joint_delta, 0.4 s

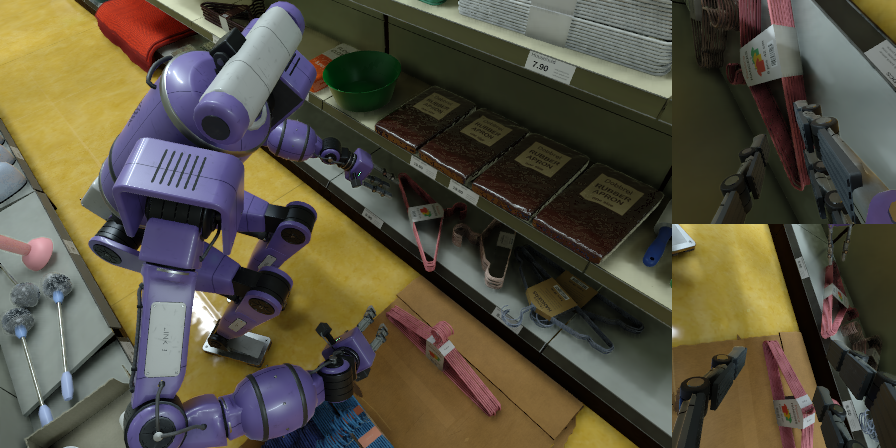R joints 31 60 -20 112 -82 48 -119, 435 -108 295, -1 80 -60, 79 38 49, 80. L joints -2 23 21 105 -143 16 -85, 392 488 222, 73 18 -67, -61 -28 -74, 34. Torso joints 9. Camera 639 -651 1340, -25 62 -74, 96 26 -11

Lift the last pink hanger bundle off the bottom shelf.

L501493511497485502494500
